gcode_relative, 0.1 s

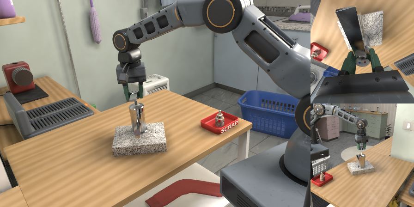R 550 273 200, -1 0 -100, 40 92 0, 37. Camera -257 552 546, 83 -37 -42, -44 -90 -8

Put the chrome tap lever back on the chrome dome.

G91 G1 X6.3 Y-3.1 Z-3.1 A0.0 B0.0 C0.0 S27.0
